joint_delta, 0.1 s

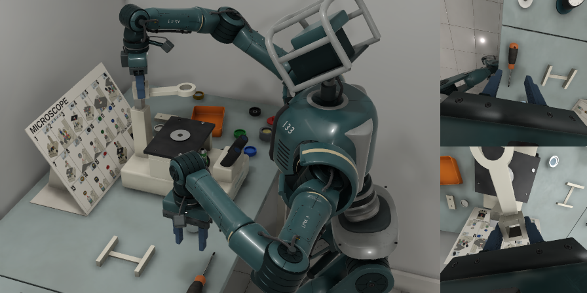R joints 121 17 -98 59 -64 106 32, 528 -114 324, -1 2 -100, -20 98 2, 44. L joints 117 78 -98 126 -75 101 122, 333 318 177, 1 0 -100, 95 -30 1, 48. Torso joints 291. Base. Camera 142 1357 1161, 9 -82 -56, -99 -11 -1

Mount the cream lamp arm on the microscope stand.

R497531470483492497626490 B500500500
